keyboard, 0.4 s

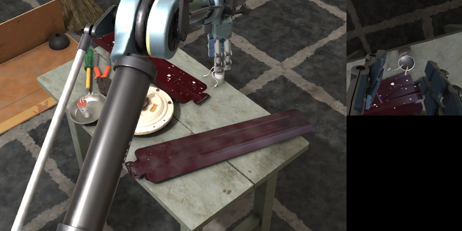R 97 1068 1306, 1 100 0, 19 0 -98, 60. Camera 1643, -3 71 71, 100 4 0

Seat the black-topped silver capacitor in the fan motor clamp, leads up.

> d2 f17 s2 e7 j1
